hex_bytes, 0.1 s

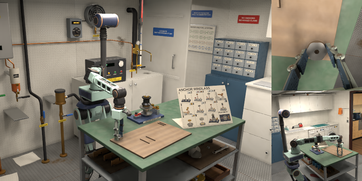R -89 741 1537, 0 100 -1, -41 -1 -91, 52. Base. Camera 1640, 1 28 96, 100 -3 0

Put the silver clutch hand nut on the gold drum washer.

80079A76F7FD7FE7F3B29800800800
